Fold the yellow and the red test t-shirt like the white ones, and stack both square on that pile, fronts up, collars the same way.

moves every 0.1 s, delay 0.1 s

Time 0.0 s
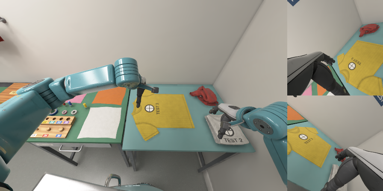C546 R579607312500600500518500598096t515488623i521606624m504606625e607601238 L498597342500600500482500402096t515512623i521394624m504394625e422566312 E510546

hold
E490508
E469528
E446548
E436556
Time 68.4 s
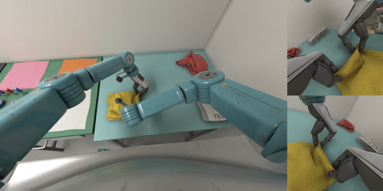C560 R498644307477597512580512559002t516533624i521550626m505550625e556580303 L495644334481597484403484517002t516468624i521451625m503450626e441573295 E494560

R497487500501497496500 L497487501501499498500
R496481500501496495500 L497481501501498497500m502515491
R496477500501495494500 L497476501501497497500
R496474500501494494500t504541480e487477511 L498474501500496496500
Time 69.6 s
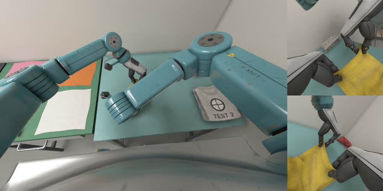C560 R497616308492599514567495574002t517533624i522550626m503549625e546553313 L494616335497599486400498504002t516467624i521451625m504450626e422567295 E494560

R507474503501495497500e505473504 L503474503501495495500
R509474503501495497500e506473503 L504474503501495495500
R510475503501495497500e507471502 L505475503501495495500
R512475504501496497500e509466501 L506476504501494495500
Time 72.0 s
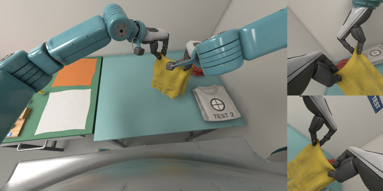C560 R544582330511597520515479597002t517533624i522550626m503549625e603512297 L521582345531595507423530444001t515467624i521451625m504450626e423559298 E494560

R525500514500493497500e532517477 L519500501500490497500
R524500514500493497500e528518477 L518500501501490497500
R523500514500493497500e526519477 L518500502501490497500
R523500514500493497500e523517477 L519501501500490496500
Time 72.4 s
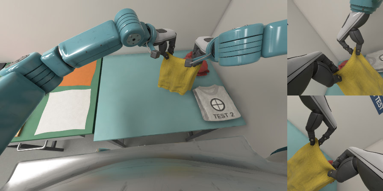C560 R554582336513597521504479598002t518533624i522550626m505549626e616519287 L529582346534593512433533433001t515467624i521451625m504449626e430561299 E494560

R524500515500493497500e520515477 L521500501500489496500
R524500515500493497500e516514479 L521500501500489496500
R523500515499493497500 L521500502500490497500
R523499515499493497500 L521500502500490497500e523500500
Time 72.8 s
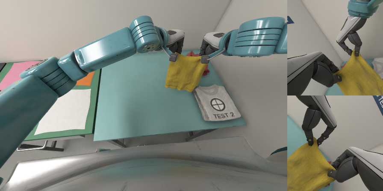C560 R564581342515596522493479598002t518533624i522550626m505549626e625525278 L538582346537592517445536424001t515467624i521451625m504449626e439564299 E494560

R521500514500493497500 L520501501500490497500e520495501
R519500513500494498500e508512487 L518500501500491497500e518491502
R516500510500495498500 L515499501500493498500e515490502
R512500508 L511500501500494498500e511493501
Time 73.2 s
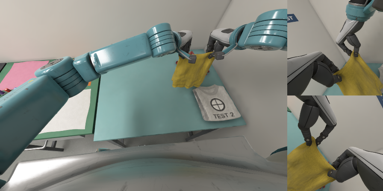C560 R573582348516596522483481597002t518533624i522550626m505549625e629529272 L546582347538590522458538417001t514467624i521451625m504449626e447562299 E494560

R507500505500498499500 L506500501e506496500
hold
hold
hold
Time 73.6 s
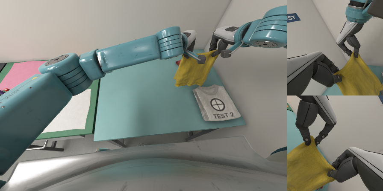C560 R576582350517596522480481596002t518533624i522550626m505549625e630531270 L549582348538589524463538415002t514467624i521451625m504449627e451560299 E494560

hold
Lt506459479
hold
hold
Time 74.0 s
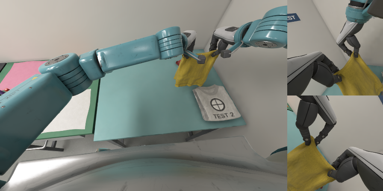C560 R576582350517596522480481596002t518533624i522550626m505549625e630531270 L549582348538589524463538415001t514467624i521451625m504450626e451560299 E494560

hold
hold
hold
hold
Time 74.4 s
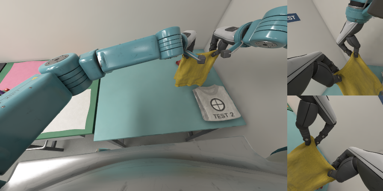C560 R576582350517596522480481596002t518533624i522550626m505549625e630531270 L549582348538589524463538415001t514467624i521451625m504450626e451561299 E494560

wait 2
Re501509500 Le499500500
Re501514500 Le499500500
Re501515500 Le499500500
Re500513499
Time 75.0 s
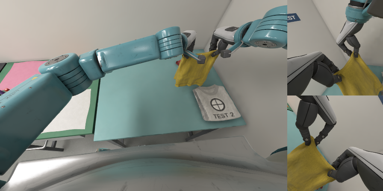C560 R576582350517596522480481596002t518533624i522550626m505549625e630534270 L549582348538589524463538415001t514467624i521451625m504450626e451561299 E494560

Re500511500
Re500512499
Re500511500
Re500513499
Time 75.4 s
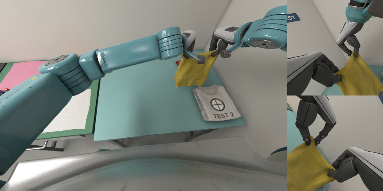C560 R576582350517596522480481596002t518533624i522550626m505549625e630539270 L549582348538589524463538415001t514467624i521451625m504450626e451561299 E494560

R500499500
Re499513500
Re499516500
Re498516501
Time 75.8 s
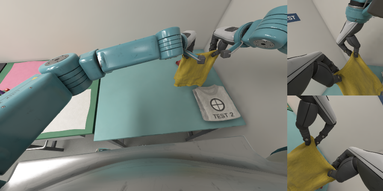C560 R576582350517596523480481596002t518533624i522550626m505549625e630544270 L549582348538589524463538415001t514467624i521451625m504450626e451561299 E494560

Re498514501
Re497516501
Re496519501
Re495521501
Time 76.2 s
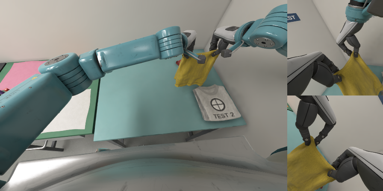C560 R576581350517596522480481596002t518533624i522550626m505549625e629550270 L549582348538589524463538415001t514467624i521451625m504450626e451560299 E494560

Re493524502
Re491527502
Re488531503
Re484534504
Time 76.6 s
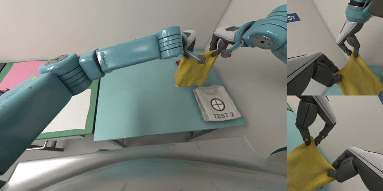C560 R576581350517596522480481596002t518533624i522550626m505549625e627560270 L549582348538589524463538415001t514467624i521451625m504450626e451560299 E494560

Re480536505
Re476537505
Re472538506
Re468536507
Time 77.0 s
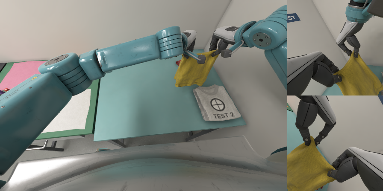C560 R576582350517596522480481596002t518533624i522550626m505549625e619575272 L549582348538589524463538415001t514467624i521451625m504450626e451560299 E494560

Re474527506
hold
hold
hold
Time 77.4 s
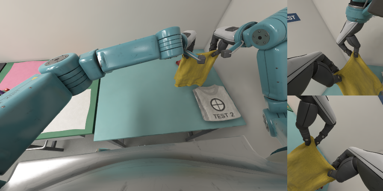C560 R576582350517596522480481596002t518533624i522550626m505549625e609586274 L549582348538589524463538415001t514467624i521451625m504450626e451560299 E494560

hold
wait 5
R499500501 L499500500
L498500500 B500500499
R497500502 L496500501500499500500 B500500497
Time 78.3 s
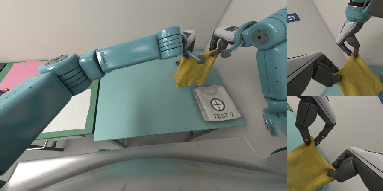C560 R576582350517596522480481596002t518533624i522550626m505549625e609585274 L549582348538589524463538415001t514467624i521451625m504450626e451560299 E494560

R496500502500499500500 L495500501 B500499496
R494500503 L494500501500499500500 B499499495
R493500503500498500500 L494500502500499500500 B499499494
R492500503 L492499502500498500500 B500499493
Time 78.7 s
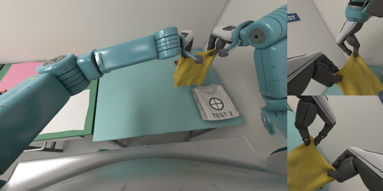C560 R574582351517596522479481596002t518533624i522550626m505549626e608585276 L547582348538589524464538415001t514467624i521451625m504450626e449561299 E494560

R490500504500498500500 L490499502 B500498492
R489501506500498500500 L488500503500498500500 B500498491
R488500506500498500500 L487500503500498500500 B500498489
R486500506500498500500 L486500503500497500500 B499497488
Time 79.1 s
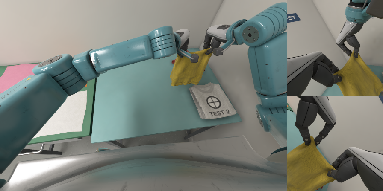C560 R570582353516596523476481595002t518533624i522550626m505549626e606586279 L543582349537589525467538414001t514467624i521451625m504450626e446561299 E494560

R484500506500497500500 L485500504500497500500 B499497487
R484500506500497500500 L484500503500497500500 B499497487
R482499507500497500500 L482500504500497500500 B500497486
R481500507501496500500 L481500504500497500500e485498500 B500497484
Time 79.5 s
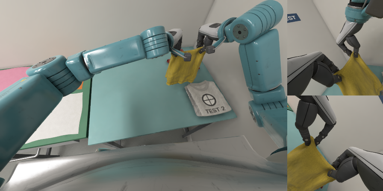C560 R563582356515596523473482594002t518533624i522550626m505549626e602586283 L536582351536589527470538413001t514467624i521451625m504450626e441562299 E494560

R480500507501496500500 L480500504500497500500 B499497483
R479500507500496500500 L479499503500496500500 B499496482
R477499507500496500500 L478500503500496500500 B499496482
R477500508500496500500 L477500504500496500500 B499496481
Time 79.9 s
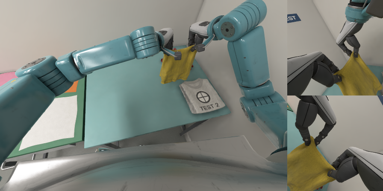C560 R554582359514596524467481593002t518533624i522550626m505549626e597586288 L528582353535589529475539411001t514467624i521451625m504450626e435563299 E494560

R475500508500496500500 L476500504500496500500 B499496480
R475500507500496500500 L475499502500496500500 B499496480
R474500507500495500500 L474500502500496500500e481499497 B499496479
R472500506500495500500 L473500502500495500500 B499496478
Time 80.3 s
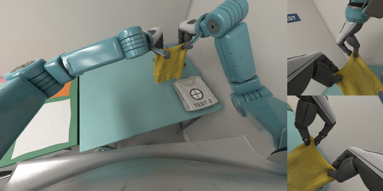C560 R544582362513596525462482591002t518533624i522550626m505549626e590585292 L518582354533589531480539410001t514467624i521451625m504450626e427564297 E494560

R471500506500495500500 L473500502500495500500 B500495477
R471500506501495500500 L472500502500495500500 B499495477
R471500506501495500500 L472500502500495500500 B499495477
R470500505500495500500 L471499500500495500500 B499495477
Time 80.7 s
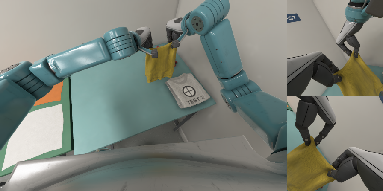C560 R532582365511596526455481588002t518533624i522550626m505549626e582584297 L506582355531589533487539409001t514467624i521451625m504450626e419564295 E494560

R469500504500495500500 L470500499500495501500e479497493 B499495476
R469500504500495500500 L471500499499495501500 B499495476
R469500503500495500500 L471500498499495500500 B499495475
R469499503500495501500 L470500498500495500500 B499495475
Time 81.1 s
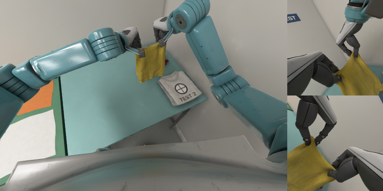C560 R519582366509596526449482584002t518533624i522550626m505549626e574583300 L494582355528589535493538408001t514467624i521451625m504450626e411564292 E494560

R468500502500494501500 L469500498500495500500 B499495475
R468500502501494500500 L470499497500495500500 B499495475
R468500501501495500500 L471500496500495500500e479497488 B499495475
R468500501500495500500 L470500496500494500500e480496488 B499495476
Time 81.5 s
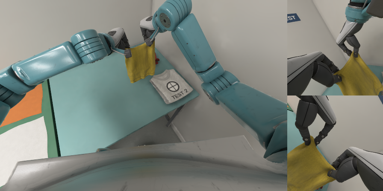C560 R505582367507596527443481580002t518533624i522550626m505549626e565581303 L482582354525589537500538408001t514467624i521451625m504450626e402564287 E494560

R468500500500495500500 L470500496500494500500e480497486 B499495476
R468500499500494500500 L471500495500495500500e481498485 B499495476
R469500499500495500500 L471499494500495500500 B499495476
R470500498500495500500 L471500494500495500500 B499495476
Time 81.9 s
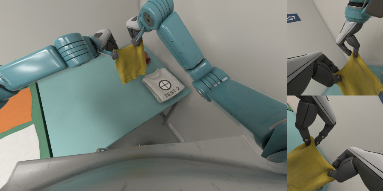C560 R492582367505596527437482575002t518533624i522550626m505549626e557579305 L469582352522589539507539408001t514467624i521451625m504450626e394563281 E494560

R469500498501495500500 L472501493500495500500 B499495476
R470499497501495501500 L473500493500495500500 B499495477
R471500496500495500500 L474499493500495500500 B499496477
R472500496500495500500 L474500492499496500500 B499496478
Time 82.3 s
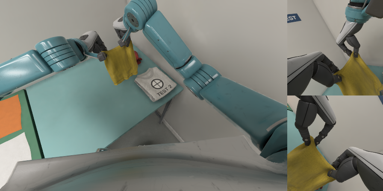C560 R479582366503596528432481571002t518533624i522550626m505549626e548576305 L458582350520589541514539409001t514467624i521451625m504450626e387563274 E494560

R472500496500495500500 L474500492499496500500 B499496479
R473500496500495500500 L476500492500495500500e485492484 B499495479
R475500495500496500500 L478500492500495500500 B499496479
R476500495500496501500 L478499492500496501500 B499496480
